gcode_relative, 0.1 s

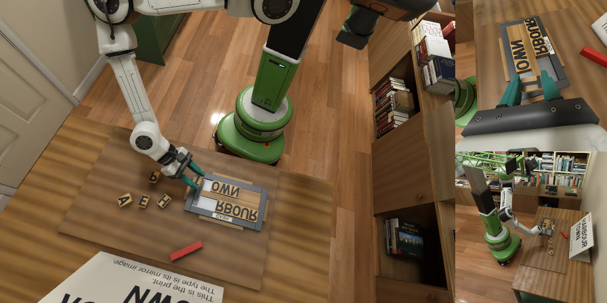R 712 -4 87, 0 74 -68, 99 11 12, 41. Base. Camera 862 155 794, -38 -16 -91, -49 87 6

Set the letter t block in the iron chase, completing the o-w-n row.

G91 G1 X-5.8 Y7.3 Z-3.9 A0.0 B-0.2 C2.2 S31.2
